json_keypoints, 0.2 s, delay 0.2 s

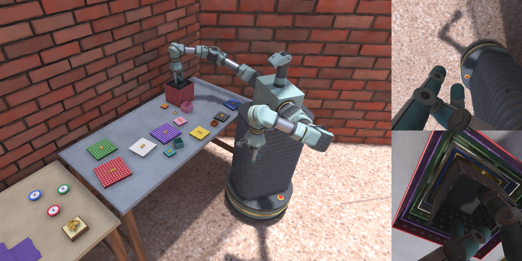R 533 -542 999, -1 3 -100, -56 83 3, 50, tips 0 34 130, 32 17 156, -25 14 156. L 402 421 1085, 0 0 -100, 69 -72 0, 32, tips 0 -34 130, 16 -14 157, -15 -7 155. Base. Camera 887 1141 1936, -22 -73 -64, -96 29 -1
{"right": {"points": [534.3, -546.0, 1119.3, 552.1, -571.2, 998.2, 513.3, -513.3, 1000.5], "thumb": [0.0, 33.8, 129.9], "index": [32.3, 16.7, 156.4], "middle": [-24.5, 14.4, 156.2]}, "left": {"points": [402.6, 420.9, 1205.3, 420.4, 402.4, 1085.2, 384.4, 439.8, 1085.3], "thumb": [0.0, -33.6, 130.0], "index": [16.4, -14.4, 156.6], "middle": [-14.7, -7.4, 155.4]}, "base": [0.0, 0.0, 0.000]}

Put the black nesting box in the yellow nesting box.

{"right": {"points": [534.1, -545.6, 1108.4, 558.4, -580.2, 986.9, 506.8, -503.5, 990.0], "thumb": [0.0, 33.9, 130.1], "index": [49.2, 19.1, 155.8], "middle": [-43.1, 16.4, 157.3]}, "left": {"points": [402.5, 421.0, 1205.3, 420.5, 402.2, 1085.3, 384.1, 439.9, 1085.3], "thumb": [0.0, -33.3, 130.1], "index": [16.5, -14.4, 156.8], "middle": [-15.0, -7.8, 155.3]}, "base": [0.1, 0.1, 0.000]}
